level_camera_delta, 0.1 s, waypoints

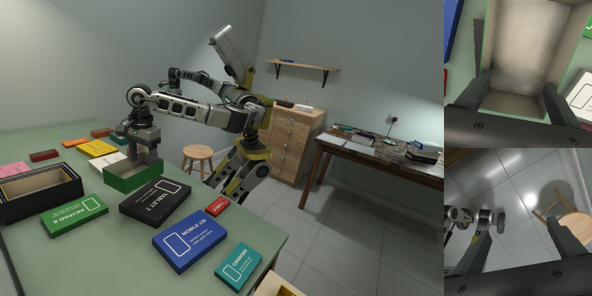R -271 363 1360, 0 100 0, -58 1 82, 78. L -214 349 601, 0 100 0, -88 0 48, 71. Base. Camera 526, 5 41 91, 99 -11 0

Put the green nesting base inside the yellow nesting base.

R499500499500500500500 L501500499500499500503 B500500462
